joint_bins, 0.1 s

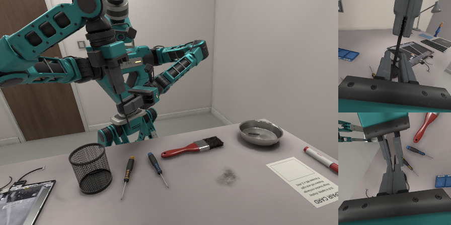R joints 109 58 -80 100 -66 109 -51, 409 -260 241, -3 15 -99, 98 18 0, 5. L joints 98 4 -110 98 -40 -20 -41, 408 -254 179, 21 -97 -8, -98 -21 0, 20. Torso joints 141. Camera 846 -504 369, -64 65 -41, 73 68 -7

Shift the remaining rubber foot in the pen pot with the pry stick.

136 131 121 121 128 131 117 1 128 128 128 128 128 128 128 54 128
